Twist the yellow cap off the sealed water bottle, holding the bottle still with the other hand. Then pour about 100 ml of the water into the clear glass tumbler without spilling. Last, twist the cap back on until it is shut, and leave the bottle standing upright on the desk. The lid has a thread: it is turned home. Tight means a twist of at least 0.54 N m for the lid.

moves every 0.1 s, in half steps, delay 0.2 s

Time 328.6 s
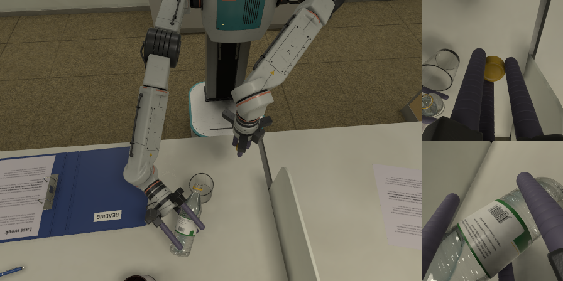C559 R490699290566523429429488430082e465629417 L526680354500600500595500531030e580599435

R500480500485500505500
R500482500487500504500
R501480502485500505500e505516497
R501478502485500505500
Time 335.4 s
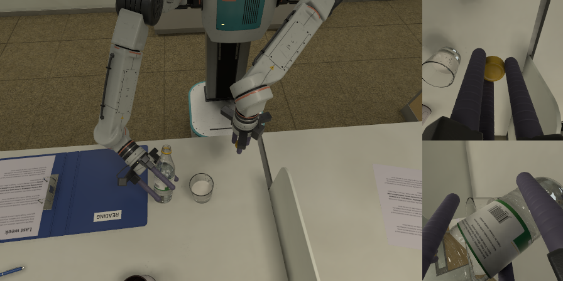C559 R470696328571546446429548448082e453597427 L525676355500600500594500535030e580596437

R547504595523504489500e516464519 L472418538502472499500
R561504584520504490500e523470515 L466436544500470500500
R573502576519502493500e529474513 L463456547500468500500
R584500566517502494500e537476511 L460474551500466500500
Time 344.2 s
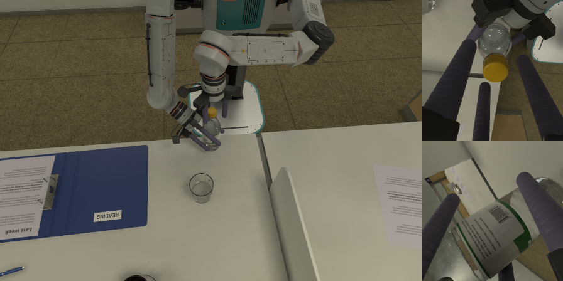C559 R508700372575552460437574477082e470577439 L503667378500600500462500592060e583633427

hold
L502494504
L502478504
L504458503e500458504
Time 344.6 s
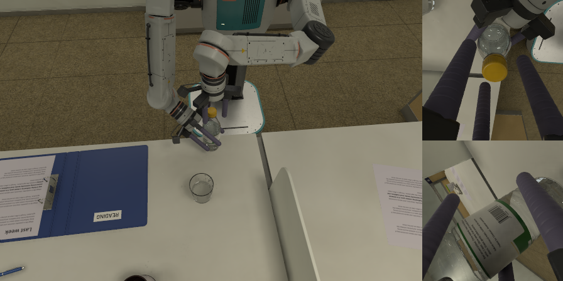C559 R508700372575552460437574477082e470577439 L503667378500600500462500592060e583633427

L515436508e509444505
R498496501 L529424515e521446506
R488496490 L551432522e545460505
R473496477500502500500 L564448526
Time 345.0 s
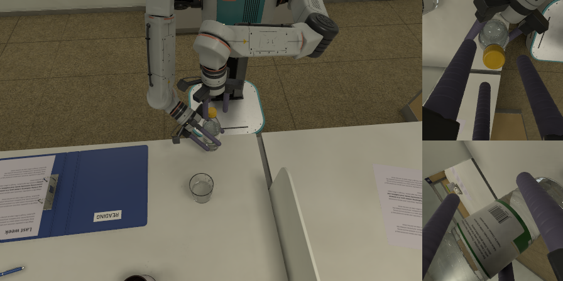C559 R508700372575552460437574477082e470576438 L504659379500600500462500592060e584624428

R454496460500504500500 L556464524
R440496447500506500500e473528482 L537476517
R427496438500506500500e474532479 L517488512
R424496435500506500500e470536479
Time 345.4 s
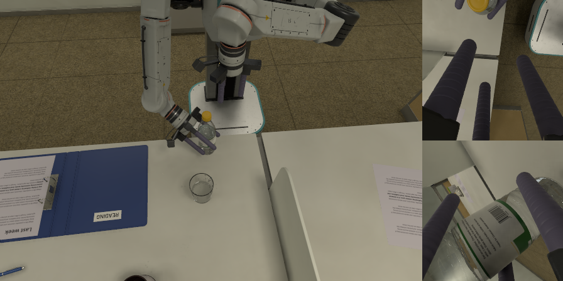C559 R503700366575552459436574478082e466579437 L516647383500600499462501592060e596616429

R423496433500506500500e467538478
R424496432501506502500e469542477
R426494432498506501500e469544477
R430494430498508501500e471550477
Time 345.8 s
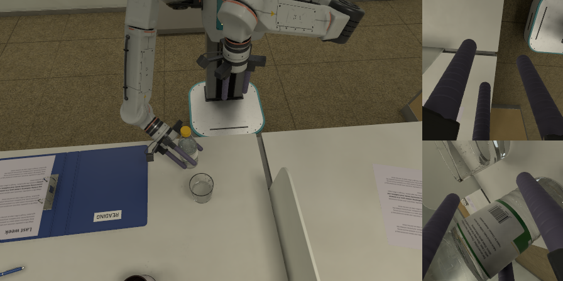C559 R486700351573552456436574481082e459586433 L517646385500600500462500592060e599615430

R440496423500508500500e476556474
R457494412500508500500e486564471
R481494402498508501500e501568470
R503494403498508501500 L504498503
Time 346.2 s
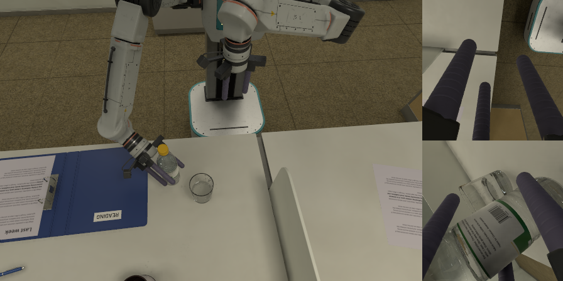C559 R471700335571552453435574484082e453596428 L517646385500600500462500592060e599615430

R521494407498510501500
R528494413498510501500
R545492420500508500500
R564492426500508500500e542574477
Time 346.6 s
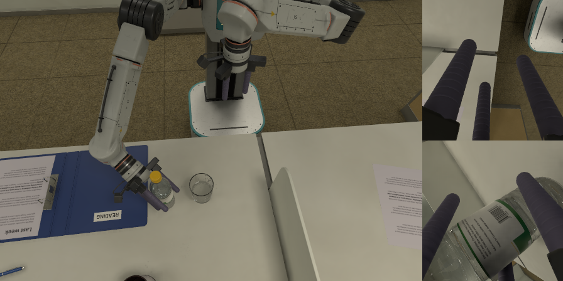C559 R469700313569552449434574487082e454610422 L518646384500600500462500592060e599615430

R584494443498508501500e554554482
R600494462498510501500e556528488
R601490475499510498500e558516491
R595490485499508498500
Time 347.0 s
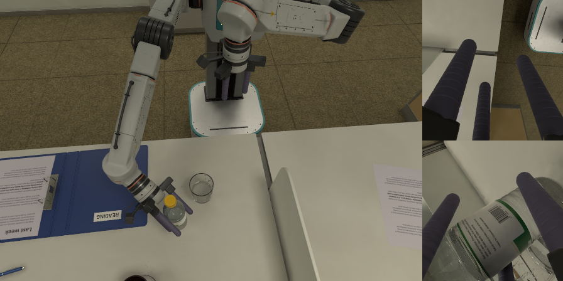C559 R482700297566553446433574490082e462623418 L517646384500600500462500592060e599615430

R578494491
R557498494500504500500
R535502498
R517506503
